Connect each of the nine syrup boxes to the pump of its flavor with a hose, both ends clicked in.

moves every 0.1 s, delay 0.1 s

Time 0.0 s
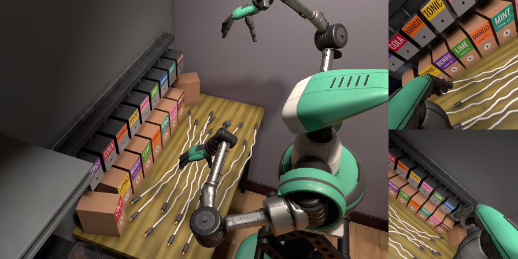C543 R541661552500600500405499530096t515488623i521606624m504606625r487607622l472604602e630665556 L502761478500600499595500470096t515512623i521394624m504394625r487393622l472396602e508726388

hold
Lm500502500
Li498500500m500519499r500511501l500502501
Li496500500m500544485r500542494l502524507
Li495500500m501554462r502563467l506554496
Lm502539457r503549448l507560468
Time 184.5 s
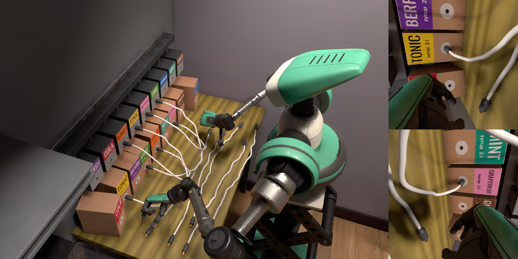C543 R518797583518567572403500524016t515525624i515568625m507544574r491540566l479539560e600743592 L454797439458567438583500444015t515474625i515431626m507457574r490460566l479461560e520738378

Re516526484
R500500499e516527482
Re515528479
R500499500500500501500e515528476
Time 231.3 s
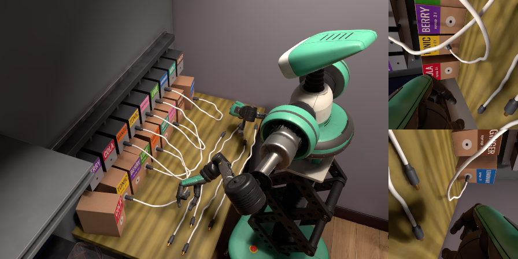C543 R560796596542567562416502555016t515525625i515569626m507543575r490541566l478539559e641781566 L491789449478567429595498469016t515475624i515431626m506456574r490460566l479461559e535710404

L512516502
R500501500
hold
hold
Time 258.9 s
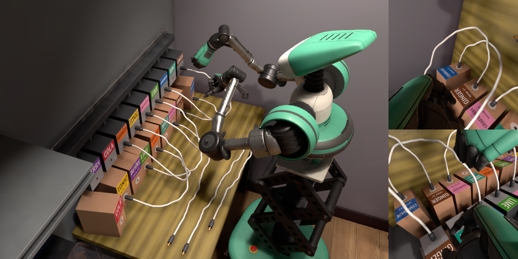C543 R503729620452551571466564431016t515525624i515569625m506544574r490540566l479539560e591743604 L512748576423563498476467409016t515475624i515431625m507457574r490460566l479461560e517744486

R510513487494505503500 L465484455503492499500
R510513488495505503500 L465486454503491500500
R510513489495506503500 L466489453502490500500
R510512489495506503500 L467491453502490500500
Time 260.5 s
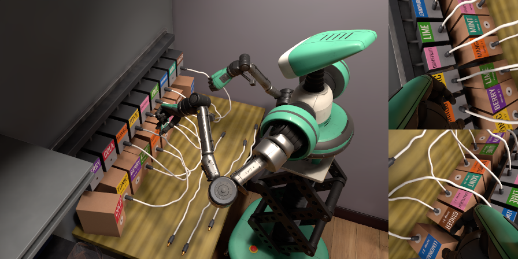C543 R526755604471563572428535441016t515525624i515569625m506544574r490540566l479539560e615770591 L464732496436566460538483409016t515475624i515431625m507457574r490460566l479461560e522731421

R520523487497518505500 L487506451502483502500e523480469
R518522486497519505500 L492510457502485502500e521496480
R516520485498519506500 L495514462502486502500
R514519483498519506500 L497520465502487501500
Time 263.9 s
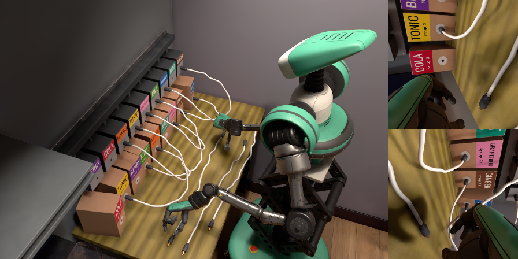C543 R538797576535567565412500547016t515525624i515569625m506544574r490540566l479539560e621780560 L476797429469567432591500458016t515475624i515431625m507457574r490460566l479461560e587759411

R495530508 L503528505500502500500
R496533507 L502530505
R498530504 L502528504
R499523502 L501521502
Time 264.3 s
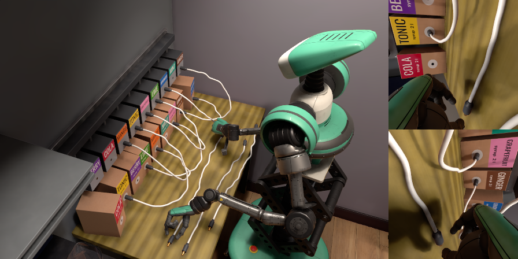C543 R536809579536567565412500548016t515525624i515569625m506544574r490540566l479539560e622780560 L477808431468567433590500457016t515475624i515431625m507457574r490460566l479461560e589761414

R500512500 L500511500
R500504500 L500504500
hold
R500500500
hold
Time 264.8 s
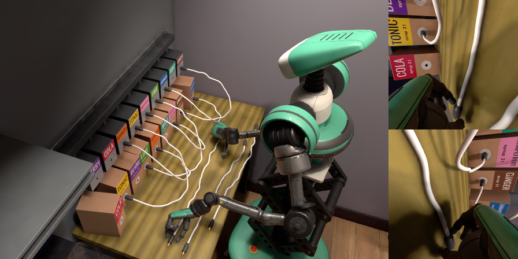C543 R536814580535567565412500547016t515525624i515569625m506544574r490540566l479539560e622781560 L477812431468567433590500456016t515475624i515431625m507457574r490460566l479461560e589763416

R500501500t500505500i500495500 L500501499t500496500i500504500
R501502500 L499503499
R501502499t500505500i500495500 L498504499i500504500
Rt501505500i501494500 Lt500497500i500504500
Rt501505500i501493500 Lt500497500i500504500
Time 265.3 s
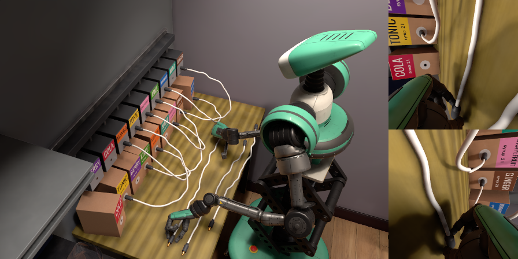C543 R536814579535567565412500547010t514530625i515567626m506544574r490540566l479539560e622781560 L476813431468567433590500457010t515471624i515435625m507457574r490460566l479461560e589763417

Rt501505500i501491499 L500500500t500497500i500504500
Rt500505500i501490499 Lt500497500i501505500
Rt501509497i502486496m500500499l500500499 Lt500497500i501505500
Rt503524490i505472488m500500497r500500498l500500497 Lt500494498i501508497
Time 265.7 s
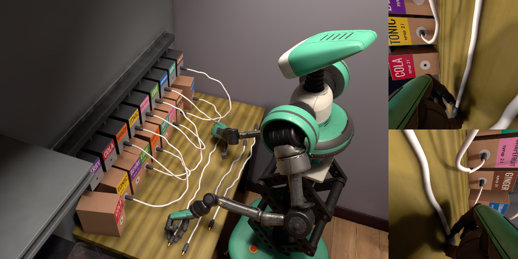C543 R536814579535567566412499547005t514534625i515564627m506544574r490540566l479539560e622781560 L476813431467567433590500456006t515468624i515438626m507457574r490460566l479461560e589763417

Rt505536481i508460478r500500497l501500497 Lt502478492i504523490m500500498r500500498l500500498
R505497498m500500497r500500497 L503495498t504465483i507534481m500500497r500500497l501500497
R511488495t505537479i508458475m500500497r500500497l501501498 L509485495t503473488i505526488m500500497r500500497
R516480493t506538479m500500497r500500497l501500498 L515479493t502481493i503518493m500500497r500500497l501499497
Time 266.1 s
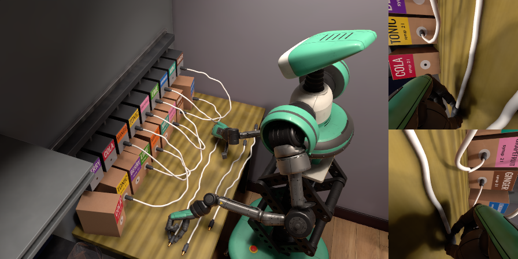C543 R537813579535567565412500547001t515537624i516562626m506544571r490540563l479539557e623781560 L477812431468567433590500457003t515466624i516441625m507457572r490460564l479461557e589763416

R519480491t505531484i507463480m500500497r500500497l500500498 L518481492t502483494i503517493m500500497r500500497
R522482492500499499500t504523490i505470487m500500497r500500497l500500498 L518487493500499500500m500500497r500500497l500500498
R525482493500497498500t503520492i504474489m500500497l500500498 L514491496500498500500m500500497r500500497l500500498
R524479496499494497500m500500497r500501497l500501498e521501511 L513495500499497499500
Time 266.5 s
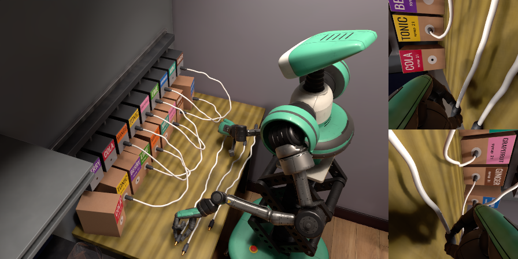C543 R545805576534567566411500546002t515536624i516562626m506544567r491540559l479540554e629782560 L484806428468567433590500457003t515467624i516440625m507457568r490460560l479460555e596758413

R522476500498490495500t503524489i504472487m500500497l500501498 L514496503499495498500m500500497r500499497l500499498
R516474507497486493500t505529487i503468484 L516497507499494497500e504503505
R511475511497484491500t506534482i505463479m500501498r499501499l500501499 L517498510498493496500e502505506
R504476514498483491500t506532484i507466482 L516500512498493496500i503517494m500499498r500499499l500499499
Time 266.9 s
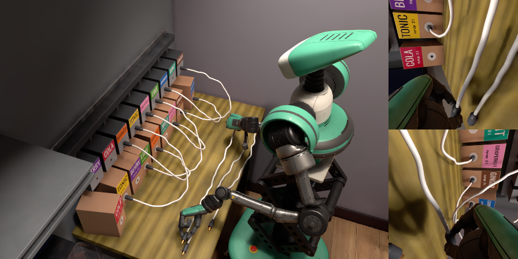C543 R553796576529567568405508532002t515535624i515561626m506544564r491541557l479541552e637782565 L490804429474567430593497463003t515467624i516440625m507457565r490459557l478459552e600758415

R500477515498482491500t503526489i505473488m500501499r499501499l500501499 L515500514499493496500
R497479515499482491500t502518493i504479492r500501499 L515500515499494496500
R495479516499482490500r500502499 L515500515499495496500r499499499
R493480517500483490500 L514501516499495496500
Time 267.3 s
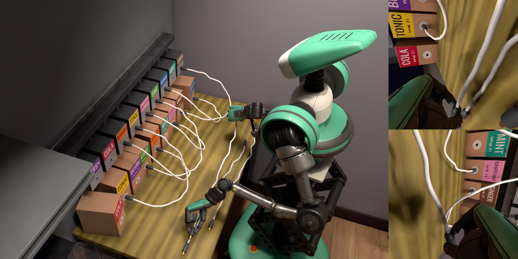C543 R552787582520565573403521507003t517535624i517561626m506545562r490542556l478542551e639780573 L497804435485567427595491471004t515467624i517440625m507456563r490458556l478458551e600762419

R492481517500483490500 L513501517499495496500
R490482517501482491500 L513501519499496496500
R488482517501482491500 L514501520499497496500
R487482517502482491500t501521492i502476490 L514501521499498496500
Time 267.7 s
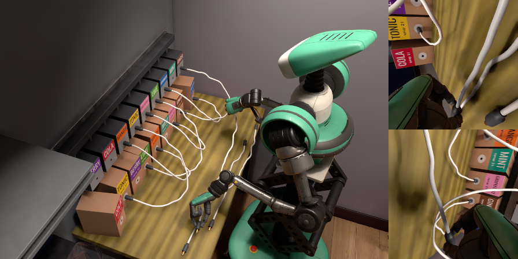C543 R548779589510563577408535484003t517535624i517561626m506545562r490543556l478542551e634778580 L503805442493566426596485477004t515467624i517440625m507456563r490458556l478458551e600766424

R486482517503482491500t501519493i502479491 L514500522499499496500
R484483516503482491500t502521492i502476490 L513500525499501495500t503483494r500499500e495507508
R482483515504483491500t501519493i501479491 L514501527499502495500e494507508
R480482514504483491500t502523491i504475489 L514501530499504495500
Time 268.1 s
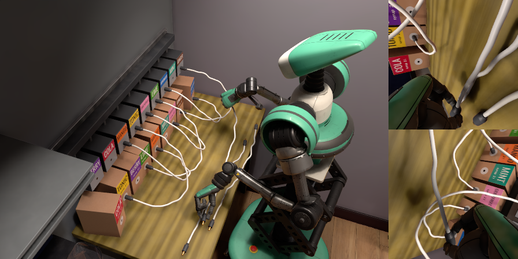C543 R542772596498559581420547464003t517535624i516561626m506545562r490543556l478542551e628775588 L509805451496565424595479478004t515467624i517440625m507456563r490457556l478458551e599769428

R478482514505482491500t501522491i504476490 L515500533499506495500
R476482514506482491500t502523491i505475490 L515499537499508495500
R474483513506483492500t502527488i502471486 L516499541499510495500
R472483511506483492500t505530486i499467482 L516499544498513495500
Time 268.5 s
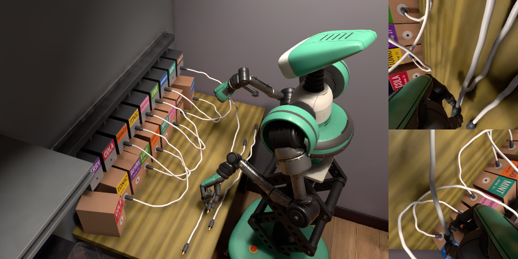C543 R532765602485553583437560451002t514536623i518561626m506545562r490543556l478542551e618769594 L515805465494564424591473470004t516467624i517440625m507456563r490457556l478458551e597772432

R470483509507483493500t506534483i507464480 L516499547498516495500
R470484508508484493500t506537480i508461477 L516498549498518495500t503478492i503521491
R472486507508486494500t506539479i508459476 L515498549498519495500t504474489i504525488
R476488506507487495500 L514497546498520495500t504471487i505529486
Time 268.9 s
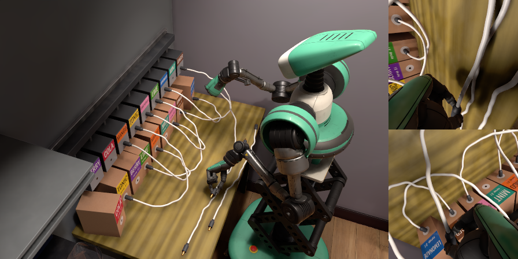C543 R519758606472547584456571445002t516536623i516561626m507545562r490543556l478542551e608762599 L521805484481562424580466451004t516466624i516440625m507456563r490457556l478458551e594775438

R479490504506488496500 L512497544498520496500t505467484i506532483
R482492503506489496500 L511496542497519496500t505464481i508535480
R486494503506490496500t505532484i507464481 L511496540496519496500t504465482i507534481m500499499
R491496503507491497500t503525489i505471487m500500499r500501499l500500499 L510495537496519496500t504465481i508535480
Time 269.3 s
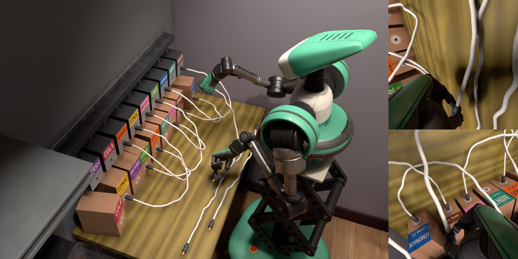C543 R511754607462542582470579446002t516536624i515561626m507545562r490543556l478542551e601756601 L525803502464560429562459433003t517466623i516440625m507456563r490457556l478458551e590778444

R496497503507492497500t502518494i503479492 L509495535496520496500t504468484i507532483l500500499
R502498502506492497500 L508494533496519496500t504465482i508535480
R506498501505493498500m500500501l500500501 L507493531495519496500t503471487i506530485r500500499
R508499500505494498500 L505492528494519497500t501477491i504524490
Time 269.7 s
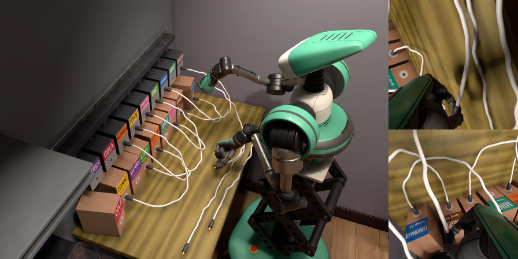C543 R509752608454536581479584451003t517535624i515561626m507545561r490544555l478542550e601753603 L528801517449558437540451422003t517466623i516440625m507455562r490457556l478458551e586780451

R508499498505496498500 L504493526494519497500t500484494i503517493
R507497496504497498500 L502494524493519498500
R505495493503498499500 L500494523493518498500
R501492491503499499500 L499494522493518498500
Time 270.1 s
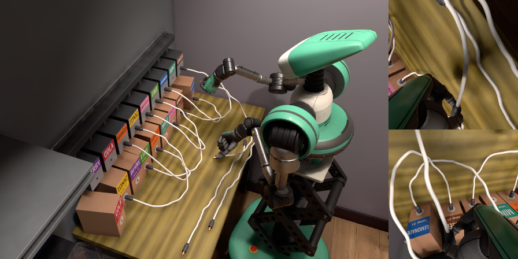C543 R512752607450532580484588455003t517535624i515561626m507545562r490544555l478542551e604753605 L529798527435554447517442420004t516466623i516440625m507455562r490457555l478458550e581782457

R498490489t501519493i504479492r500499501l501500500 L498494521493519499500
R493489488502501499500 L496495521492519500500t502480492i504522491
R489488488 L494496521492519500500t501484494i503518493
R483487488501501499500 L491496522493519500500t501480492i504522491
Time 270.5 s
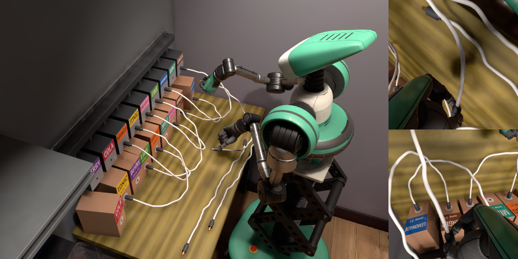C543 R511748603450530581485589458003t517535624i516561626m507545562r490543556l478542551e600752604 L527796537423549459496433426004t517466623i516440625m507455562r490457555l478458550e575782463

R477487489 L488496523494519501500t502475490i505526489
R470489492501501500500 L482497523494517501500t503472488i506529486
R463492497500502500500e474475493 L476498522494515501500t503468485i507532483
R462496502t501521491i503477490e478470499 L474499520496511501500t504464482i508536480e474494512
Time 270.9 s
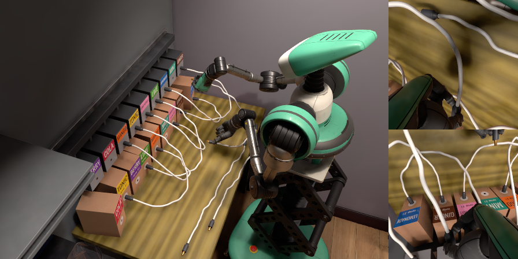C543 R501743599452529582485590459003t517535624i517561626m507545562r490543556l478542551e590747600 L521795546414545475480426435004t517466623i516440625m507455562r490457555l478458550e568781468

R466499506t501525489i504473488e483474499 L475499515498506501500t504463480i508537478e471493507
R476502506t502529486i506469485e489485497 L474500511e467491504
R485502505t503533484i507466482 L469501511500501500500t502470485i506532483e463488504
R490501504t504536481i508462479 L462501513t501478491i505525489l500499500e457483505
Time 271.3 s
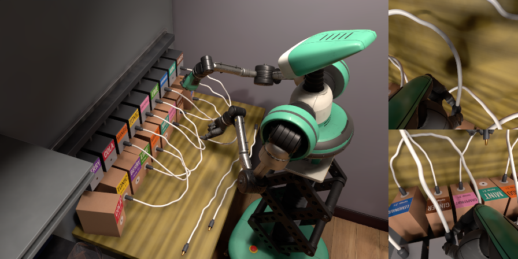C543 R488743601453530583484590459003t516536624i515561626m507545562r490543556l478542551e583737598 L510795553412544480476424439003t517465623i516440625m507455562r490457555l478458550e556778472

R490501504t502529487i506468485r499501499 L453501516t500483494i503520492e454478508
R490502505t501522491i505476490m500500499l500500499 L448501517t501478491i505524489e463478512
R489502504t500518493i503479492 L447501518t501474489i505528487
R491501504 L453501516t502470486i506531484
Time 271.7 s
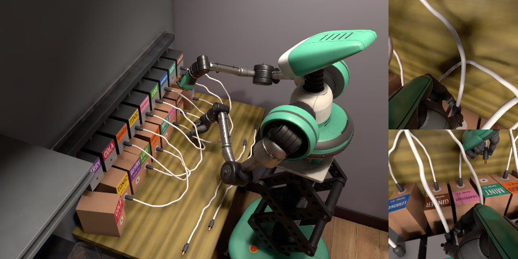C543 R484744603453530583484590459003t516535624i515561626m507545562r489544555l478542550e581735597 L491795559412544480476424440004t517466623i516440625m507455562r490457555l477458550e540771475

R493501502m500500501l500500501 L462501513t502466483i507534481l501501501
R496500502 L476501508t503463481i507537478
L489500504
Lt503466483i507535480
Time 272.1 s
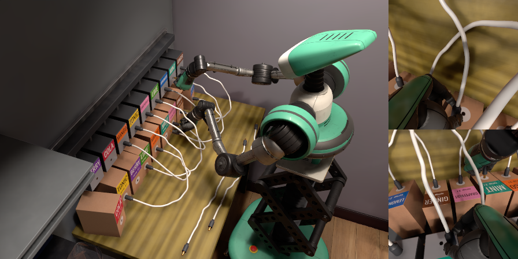C543 R481744604452530583484590459003t516535624i515561626m507545562r489544555l477542551e579734595 L477796563412544480476424439003t516466623i516440625m507455562r490457555l478458551e534765482

Lt502473488i505529486l500499499
R500500500 Lt501481493i504521491m500500499r500499499
Lt500484494i503518493
Lm499500500
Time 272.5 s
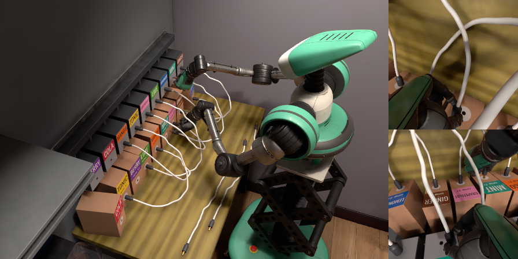C543 R481744604452530583484590459003t516535624i515561626m507545562r489544555l477542551e579734595 L476795563412544481476424439004t516466623i520440625m507455562r490456555l478458550e534765482

Lt502484494r500500501l501500501
L501500500
hold
hold
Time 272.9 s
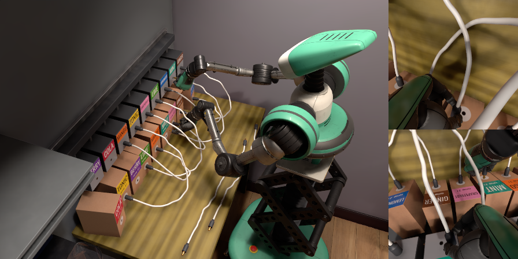C543 R481744604452530583484590459003t516535624i515561626m507545562r489544555l477542551e579734595 L477796563412544481476424439004t515466623i517440625m506455562r490456556l478458551e534765482

hold
hold
hold
hold
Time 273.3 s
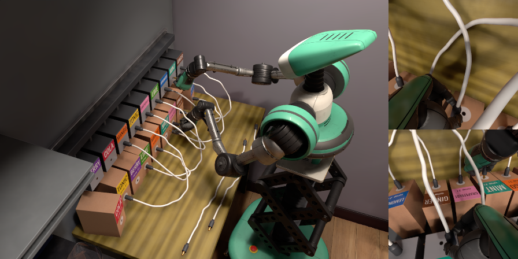C543 R481744604452530583484590459003t516535624i515561626m507545562r489544555l477542551e579734595 L477796563412544481476424439004t515466623i517440625m506455562r490456556l478458551e534765482

R501500501 L500501499
R501504508500502500500 L499506496500501500500
R501509515500503499500 L498512492
R500511516500503498500 L496515491
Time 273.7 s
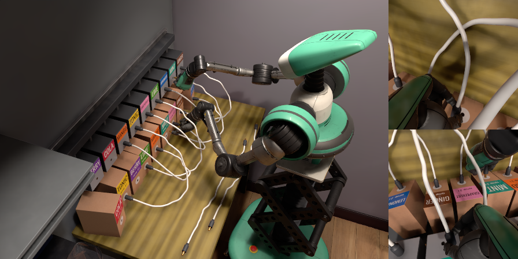C543 R481745606454530583484590459003t516535624i515561626m507545562r489544555l477542551e580734596 L476797562412544481475424439004t515466623i517440625m506455562r490456556l478458551e534765481

R499510513500503498500 L494513493
R498507508t499519493r500500501 L493509496
R497504505 L494505499
R496502503 Lt503483494m500500501
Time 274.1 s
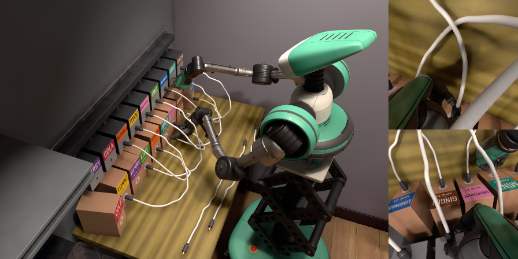C543 R481749611457531585484590459003t515535624i515561626m507545562r489544556l477542551e580734596 L474802560412544481475424439004t515466623i517440625m506455562r490456556l478458551e535766478

R496502503
R496502502
R496502501
R496500501499499499500
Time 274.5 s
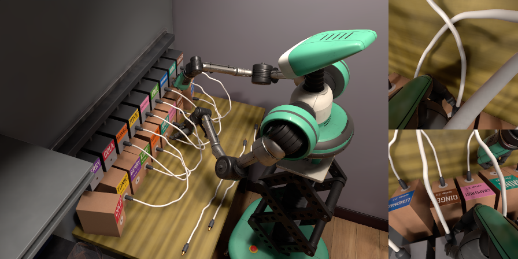C543 R479750612457531585484590459003t514535624i515561626m507545562r489544556l477542551e579733595 L473802560412544481475424439004t516466623i517440625m506455562r490456556l478458551e534766479

R496498501t501521492i504476490l501500500
R495497501499499498500t501525490i505472488
R496498501499499497500t501521492i501477490r500500499
Rt502526489i496476488
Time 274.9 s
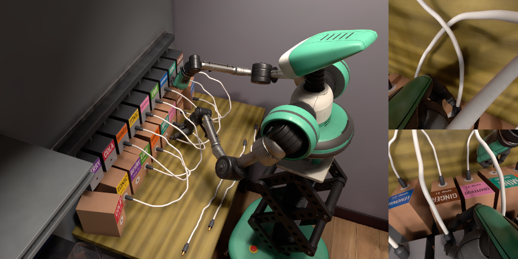C543 R478749613457532584486590458002t514535624i523558626m507545563r489544556l478542551e578732594 L474802560412544481475424439004t517466623i517440625m506455562r490456556l478458551e535766479

R497501500499499499500t504530487i496473486
R498502499t506533484i496470483
Rt509536481i504466480
Rt510540477i506463477
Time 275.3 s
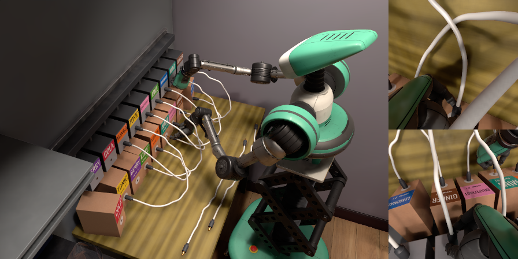C543 R478750613457534584488590457001t513536624i518558625m507545563r490544556l478542551e577731594 L474802560412544481475424439004t517466623i517440625m506455562r490456556l478458551e535766479

Ri507463478
Rt509539478
L499500499
Rt509537479i508464478
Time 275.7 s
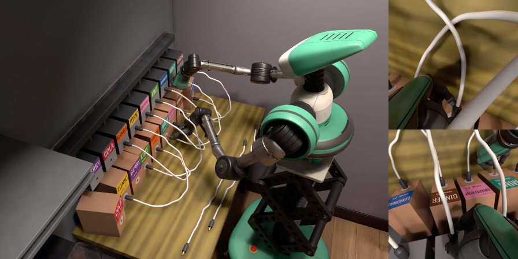C543 R478750613457534584488590457000t514537623i516558625m507545563r490544556l478542551e577731594 L473802560412544481475424439004t517466623i517440625m506455562r490456556l478458551e534766479

Rt509536481i507465480
hold
Rt509535481i507466481
hold
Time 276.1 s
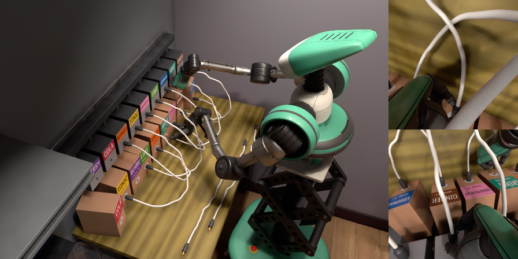C543 R478750613457534584488590457000t514536623i516558625m507545563r490544556l478542551e577731594 L473802560412544481475424439004t517466623i517440625m506455562r490456556l478458551e534766479

R498498500t509538479i508464479
R497498503499499500500t509539478i508463478
R495498506496499501500 L498500500
R492497507492499503500 L497501501
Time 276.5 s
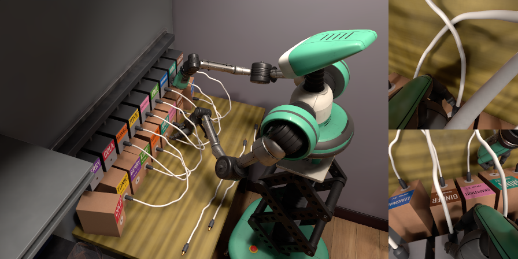C543 R478750613457536583489589456000t516537623i516558625m507545563r490544556l478542551e577731594 L473802560412544481475424439004t517466623i517440625m506455562r490456556l478458551e534766479

R490496505488499506500t505534480i508466479 L496502502
R490495501486500507500t499528483 L496503502
R492494501485500507500t498526484 L496501501
R492494501485500507500t498527484i508467479 L496499501500501499500
